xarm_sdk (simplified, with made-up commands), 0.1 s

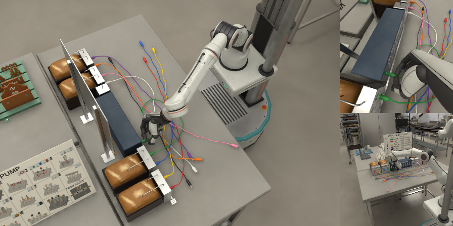R 776 263 42, 46 36 -81, -5 -90 -43, 0, tips 23 54 154, 27 76 156, 9 64 90, -14 60 80, -31 59 72. Base. Camera 1111 930 1583, -29 -42 -86, -86 51 4
arm.set_servo_cartesian([775.6, 262.6, 42.4, -152.0, -23.1, -15.2])
arm.set_gripper_position(0)
arm.move_thumb(23.4, 54.0, 154.1)
arm.move_index(27.1, 75.7, 155.8)
arm.move_middle(9.0, 63.6, 89.9)
arm.move_ring(-14.5, 59.6, 80.0)
arm.move_little(-31.1, 59.2, 72.5)
base.move(0.0, 0.0, 0.0)

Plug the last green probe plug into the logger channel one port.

arm.set_servo_cartesian([775.2, 263.4, 43.9, -152.1, -23.2, -14.7])
arm.set_gripper_position(3)
arm.move_thumb(26.5, 67.5, 147.3)
arm.move_index(29.3, 61.7, 148.1)
arm.move_middle(9.0, 63.7, 89.9)
arm.move_ring(-14.4, 61.4, 79.0)
arm.move_little(-30.5, 59.2, 72.2)
base.move(0.3, 0.0, 0.0)
